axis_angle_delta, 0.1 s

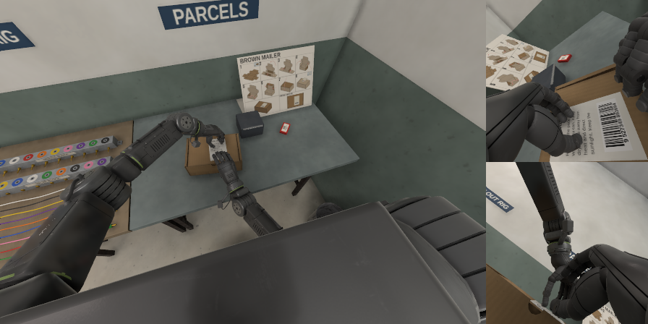R 472 -11 118, 91 22 -36, 35 8 93, 34, tips 13 16 104, 18 62 105, 4 63 105, -11 63 102, -23 65 92. L 573 -28 95, -4 -7 -100, -34 94 -5, 25, tips 13 -20 104, 17 -58 105, 3 -59 105, -10 -59 102, -23 -61 92. Base. Head -16 58. Camera 115 -18 662, 50 -14 -85, -27 -96 0

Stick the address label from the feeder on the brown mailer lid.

right position: 0.0 -0.2 0.0; rotation: -0.37 0.93 -0.06 0.1; thumb: 0.0 -0.1 0.0; index: 0.0 0.0 0.0; middle: 0.0 0.0 0.0; ring: 0.0 0.0 0.0; little: 0.0 -0.1 -0.1
left position: 0.1 0.1 -0.5; rotation: -0.95 0.25 -0.20 0.2; gripper: 2.9; thumb: -0.4 0.2 0.0; index: 0.0 0.1 0.0; middle: -0.1 -0.1 0.1; ring: 0.0 0.0 0.0; little: 0.0 -0.1 0.0
base: 0.0 0.0 0.0
